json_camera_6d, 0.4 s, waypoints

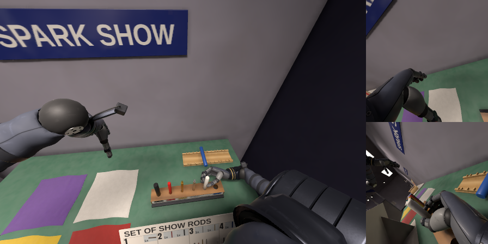R 122 312 627, -72 48 -50, -70 -50 52, 14, tips 15 34 125, 22 63 124, 3 62 123, -13 71 122, -27 72 110. L -277 76 448, 0 77 64, 50 56 -66, 96, tips 15 12 123, 21 -106 124, 4 -106 125, -13 -107 122, -28 -104 102. Base. Head -30 40. Camera 1550, 0 -77 -64
{"right": {"position": [0.122, 0.312, 0.627], "rotation": [0.002, -0.721, -0.693, -0.698, -0.497, 0.515], "gripper": 0.014, "thumb": [0.015, 0.034, 0.125], "index": [0.022, 0.063, 0.124], "middle": [0.003, 0.062, 0.123], "ring": [-0.013, 0.071, 0.122], "little": [-0.027, 0.072, 0.110]}, "left": {"position": [-0.277, 0.076, 0.448], "rotation": [0.863, -0.325, 0.386, 0.505, 0.555, -0.661], "gripper": 0.096, "thumb": [0.015, 0.012, 0.123], "index": [0.021, -0.106, 0.124], "middle": [0.004, -0.106, 0.125], "ring": [-0.013, -0.107, 0.122], "little": [-0.028, -0.104, 0.102]}, "base": [0.000, 0.000, 0.000], "head": [-0.529, 0.699]}

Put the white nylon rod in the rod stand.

{"right": {"position": [0.121, 0.320, 0.634], "rotation": [0.003, -0.722, -0.692, -0.698, -0.497, 0.515], "gripper": 0.000, "thumb": [0.016, 0.047, 0.122], "index": [0.022, 0.058, 0.123], "middle": [0.004, 0.056, 0.120], "ring": [-0.013, 0.071, 0.122], "little": [-0.027, 0.072, 0.110]}, "left": {"position": [-0.277, 0.076, 0.448], "rotation": [0.863, -0.325, 0.386, 0.505, 0.555, -0.661], "gripper": 0.096, "thumb": [0.015, 0.012, 0.123], "index": [0.021, -0.106, 0.124], "middle": [0.004, -0.106, 0.125], "ring": [-0.013, -0.107, 0.122], "little": [-0.028, -0.104, 0.102]}, "base": [0.000, 0.000, 0.000], "head": [-0.529, 0.699]}
